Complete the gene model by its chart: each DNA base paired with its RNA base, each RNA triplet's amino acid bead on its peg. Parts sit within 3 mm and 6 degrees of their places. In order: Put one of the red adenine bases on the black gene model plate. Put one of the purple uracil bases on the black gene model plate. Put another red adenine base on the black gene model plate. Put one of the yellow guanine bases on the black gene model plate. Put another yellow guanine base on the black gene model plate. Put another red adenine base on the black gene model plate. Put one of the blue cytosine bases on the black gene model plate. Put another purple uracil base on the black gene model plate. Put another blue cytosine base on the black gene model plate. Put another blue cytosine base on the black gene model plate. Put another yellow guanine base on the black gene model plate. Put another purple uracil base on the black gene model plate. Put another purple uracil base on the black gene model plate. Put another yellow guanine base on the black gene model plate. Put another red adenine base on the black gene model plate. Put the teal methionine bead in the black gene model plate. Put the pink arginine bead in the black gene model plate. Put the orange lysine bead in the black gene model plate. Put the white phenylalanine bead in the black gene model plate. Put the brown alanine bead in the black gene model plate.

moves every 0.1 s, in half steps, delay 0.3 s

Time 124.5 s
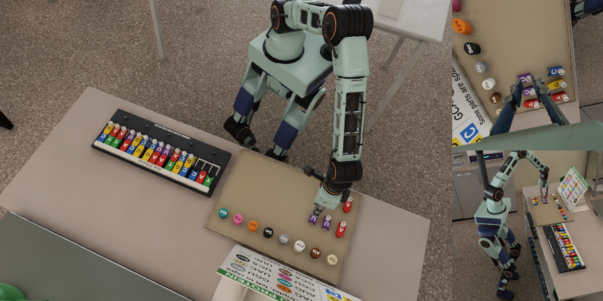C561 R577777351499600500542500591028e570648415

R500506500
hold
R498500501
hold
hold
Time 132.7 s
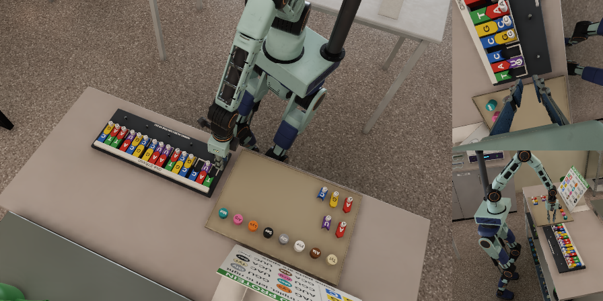C561 R506776391499600500539500592028e530632431

R602500474500496500500
R601500472500496500500
R603500471
R602500474499498498500
R602500474499496498500
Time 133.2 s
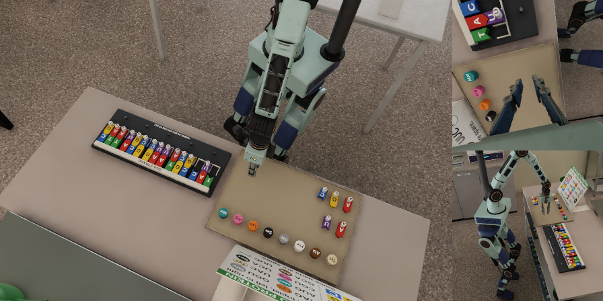C561 R531775385499600500537500593028e547631428

R604500473500496500500
R601500472500496500500
R603500471
R602502474499498498500
R600500474499498498500
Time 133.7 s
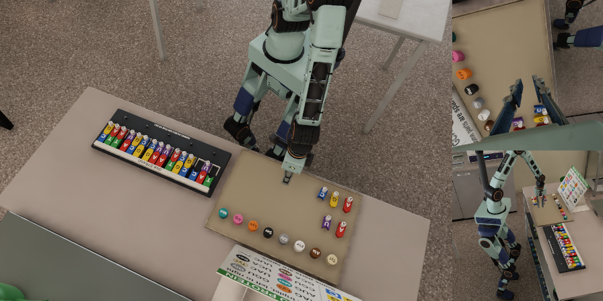C561 R559775378499600500534500594028e563633427

R600500474500498500500
R591500474500498500500
R580502479e532520493
R555506485
R529512492
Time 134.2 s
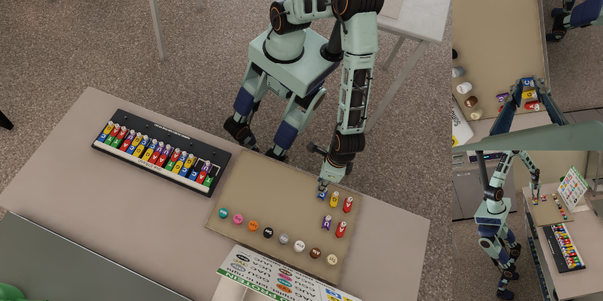C561 R587776371499600500532500595028e578639425

R512516497
R502516499
R500510500
R500504500
hold
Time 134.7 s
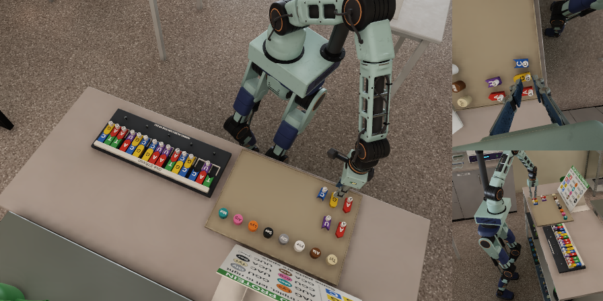C561 R598778368499600500532500595028e582643423

hold
R500508500
R498516501
R498524501
R500524500
R500516500
